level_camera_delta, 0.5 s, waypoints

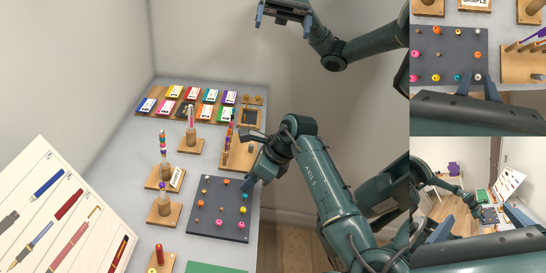R 196 261 791, -23 27 -94, -97 -15 19, 110. L 113 570 561, -40 90 17, 39 0 92, 28. Camera 593, 1 61 79, 100 -1 0

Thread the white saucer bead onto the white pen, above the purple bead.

L500504500500500500472
